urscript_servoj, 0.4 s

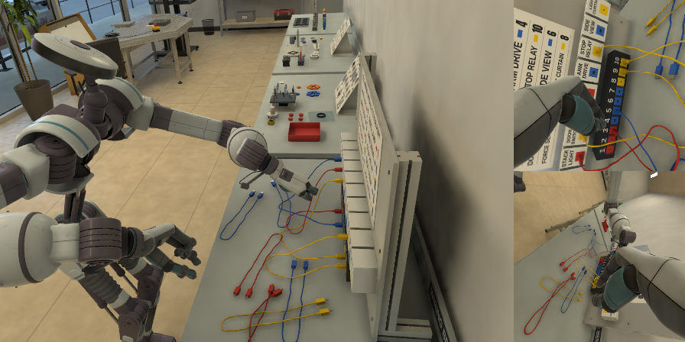R joints 91 106 -68 120 137 -46 -105, 535 -476 1143, 65 4 -76, 1 100 6, 8, tips 21 38 153, 23 79 155, 8 54 93. L joints 86 23 -66 105 15 -91 18, 796 -1 1033, 39 50 -77, -83 56 -6, 0, tips 21 -49 153, 25 -66 156, 9 -54 93. Torso joints 481. Base. Camera 836 -1181 1830, -15 85 -50, 99 14 -6
servoj([1.5796, 1.8490, -1.1898, 2.0938, 2.3835, -0.8051, -1.8397]) # right
rq_move(238) # right
set_thumb([0.021, 0.038, 0.153]) # right
set_index([0.023, 0.079, 0.155]) # right
set_middle([0.008, 0.054, 0.093]) # right
servoj([1.4925, 0.3948, -1.1545, 1.8305, 0.2642, -1.5836, 0.3158]) # left
rq_move(255) # left
set_thumb([0.021, -0.049, 0.153]) # left
set_index([0.025, -0.066, 0.156]) # left
set_middle([0.009, -0.054, 0.093]) # left
set_torso([0.481])
set_base([0.000, 0.000, 0.0000])

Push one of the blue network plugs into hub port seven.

servoj([1.5788, 1.8483, -1.1873, 2.0948, 2.3803, -0.8053, -1.8350]) # right
rq_move(237) # right
set_thumb([0.021, 0.038, 0.154]) # right
servoj([1.4937, 0.0955, -1.2251, 1.5904, 0.0826, -1.8794, 0.5468]) # left
set_thumb([0.023, -0.069, 0.145]) # left
set_index([0.029, -0.044, 0.146]) # left
set_middle([0.009, -0.054, 0.089]) # left
set_base([0.000, 0.000, -0.0001])
